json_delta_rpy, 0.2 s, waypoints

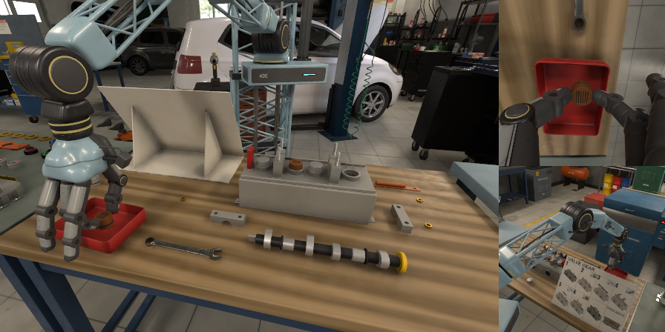R 767 -544 68, 0 -1 -100, 89 -45 0, 26, tips 0 -26 175, 30 99 175, 0 24 178, -30 94 176. Base. Camera 1221 -312 394, -87 16 -47, 18 98 0

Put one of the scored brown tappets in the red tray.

{"arm": {"position": {"x": 0.1, "y": -0.2, "z": -16.3}, "rotation": {"roll": -0.1, "pitch": -0.1, "yaw": 0.0}, "grip": 0.07, "thumb": {"thumb_x": 0.0, "thumb_y": 17.0, "thumb_z": -6.0}, "index": {"index_x": 0.0, "index_y": -0.1, "index_z": 0.1}, "middle": {"middle_x": 0.0, "middle_y": -28.5, "middle_z": -11.6}, "ring": {"ring_x": 0.0, "ring_y": 0.1, "ring_z": -0.1}}, "base": {"forward": 0.2, "left": 0.0, "turn_left": 0.0}}
